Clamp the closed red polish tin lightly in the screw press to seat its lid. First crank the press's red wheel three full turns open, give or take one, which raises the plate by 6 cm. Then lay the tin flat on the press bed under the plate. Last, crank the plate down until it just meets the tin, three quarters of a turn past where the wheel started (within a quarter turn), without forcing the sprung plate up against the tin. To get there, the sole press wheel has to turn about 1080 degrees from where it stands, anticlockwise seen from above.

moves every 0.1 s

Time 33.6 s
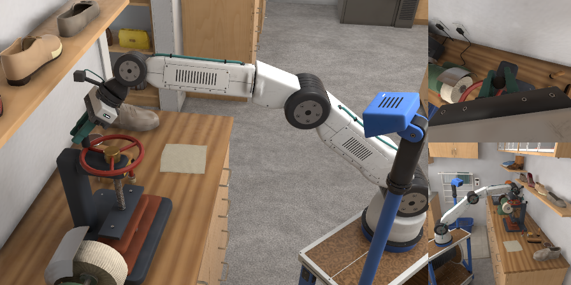C537 R409668475433570475464500593022

R501500503
hold
hold
R501499501
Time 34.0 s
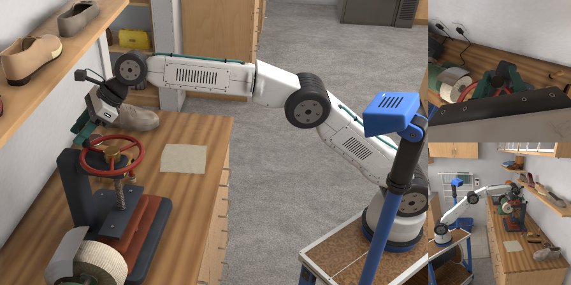C537 R409668476433570474464500593040

R506494503
R512487505
R521479508
R528474510500500500540
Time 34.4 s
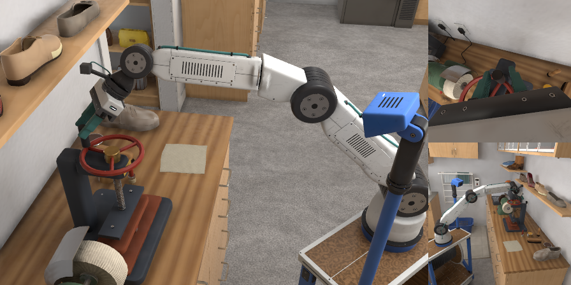C537 R414663478433570474464500593040

R534470512500500500540
R534471512500500500540
R531473512500500500540
R527478510500500500540
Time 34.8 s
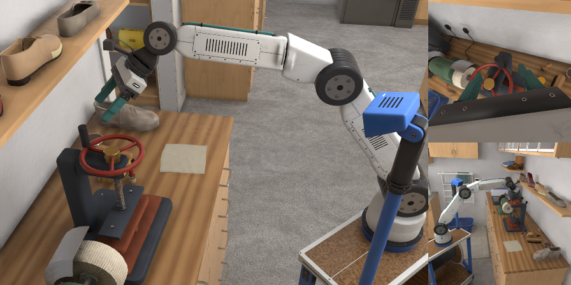C537 R428650483433570474464500593080

R520484507500500500530
R513489505
R506496503
hold
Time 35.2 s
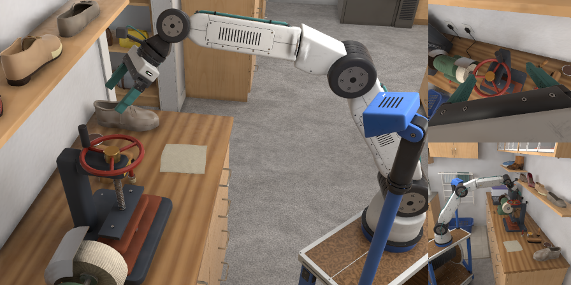C537 R435645486433569474464500593110

R500500500
hold
hold
hold
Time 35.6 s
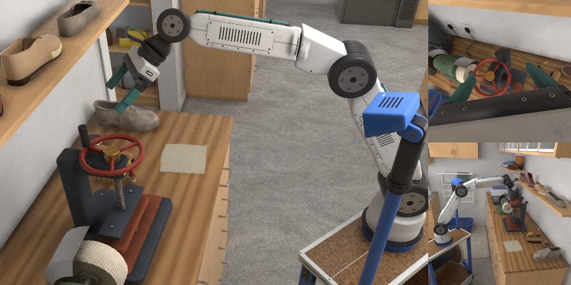C537 R435645486433570474464500593110

hold
hold
hold
hold
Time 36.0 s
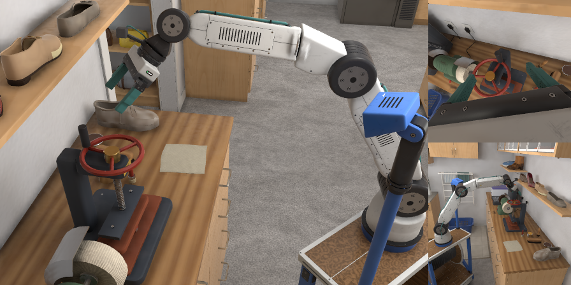C537 R435645486433570474464500593110

done
